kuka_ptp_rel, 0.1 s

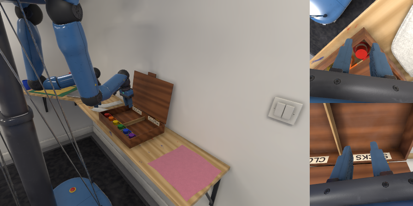R joints -24 8 94 -4 -93 23, 490 -55 130, 18 0 -98, -1 100 0, 34. L joints -25 -12 115 0 -103 -32, 335 94 127, 0 0 -100, 85 53 0, 34. Torso joints 827. Base. Camera -200 -897 627, 69 60 -40, 67 -74 5

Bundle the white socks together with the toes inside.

R: PTP_REL {A1 0.04, A2 -0.04, A3 0.06, A4 0.02, A5 0.00, A6 -0.04}
L: PTP_REL {A1 -0.08, A2 0.01, A3 0.01, A4 -0.02, A5 -0.02, A6 0.08}
SET_base({forward 7.7, left 28.4, turn_left -0.99})
